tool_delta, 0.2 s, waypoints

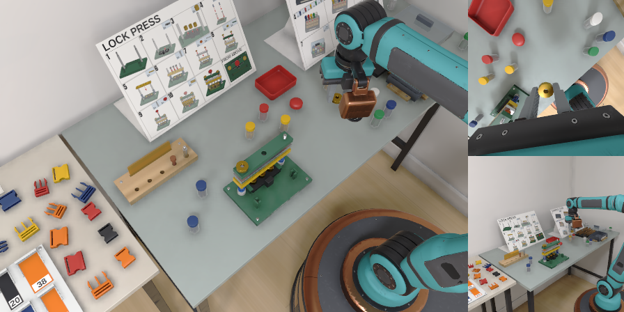R 261 773 667, 1 100 1, 100 -1 9, 28. Camera 949, 0 84 54, 100 0 0

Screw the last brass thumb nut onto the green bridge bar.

R463434489501499463490
